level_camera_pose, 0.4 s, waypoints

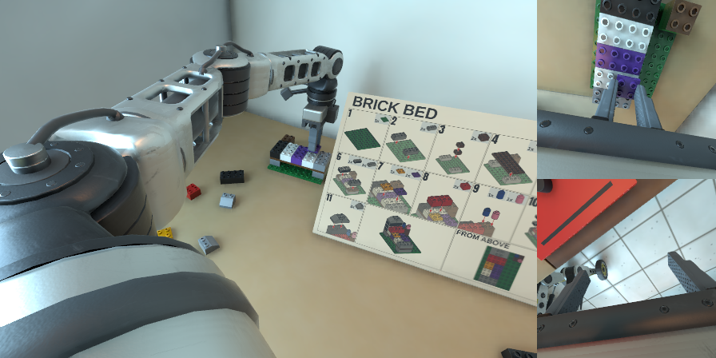R 583 285 -320, 0 100 0, 58 0 -81, 110. L 125 389 605, 0 100 0, 45 0 89, 25. Base. Head 54 40. Camera 468, 0 65 76, 100 0 0
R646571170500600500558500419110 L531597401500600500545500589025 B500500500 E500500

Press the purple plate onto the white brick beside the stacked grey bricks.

L531600401500600500544500590000
